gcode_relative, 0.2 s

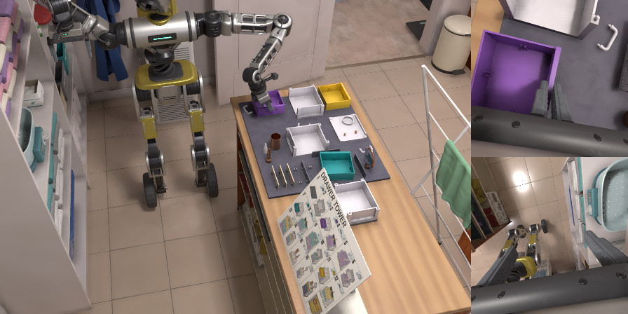R 323 -336 457, 0 0 -100, 0 -100 0, 110. L 310 424 61, -1 42 -91, 100 2 0, 8. Base. Camera 1946 -61 1547, -67 13 -73, 20 98 -1

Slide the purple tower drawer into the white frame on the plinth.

T2 G91 G1 X0.1 Y0.0 Z32.8 A0.0 B0.0 C0.0 S0.0
